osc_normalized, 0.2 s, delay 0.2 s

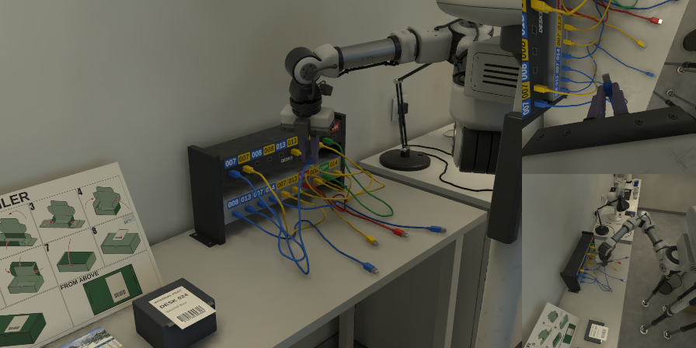R 663 -11 1006, 10 -18 -98, -90 -44 -1, 13. Camera -183 848 1457, 71 -60 -38, -65 -76 -3

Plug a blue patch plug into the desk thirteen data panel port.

[0.093, -0.102, -0.020, -0.009, -0.007, 0.378, 1.00]
